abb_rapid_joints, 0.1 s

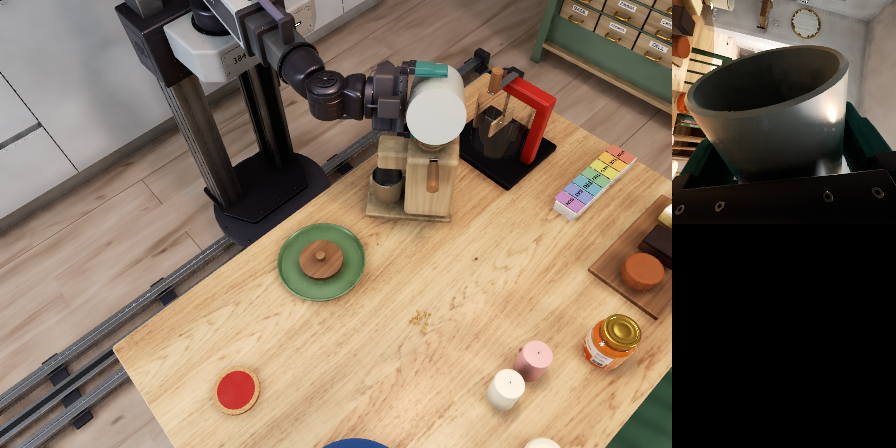R joints 9 35 56 90 -49 -23, 675 37 361, 77 64 0, -25 30 92, 90. Torso joints 641. Camera 1071 -463 954, -46 31 -83, 65 75 -8
MoveAbsJ [9.4,34.7,56.4,90.1,-49.4,-23.1], vmax, fine, tool0;
g_MoveTo 89.5;
Set_torso [641.1];

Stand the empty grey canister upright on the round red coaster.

MoveAbsJ [10.2,38.8,60.5,90.2,-50.2,-13.5], vmax, fine, tool0;
g_MoveTo 79.7;
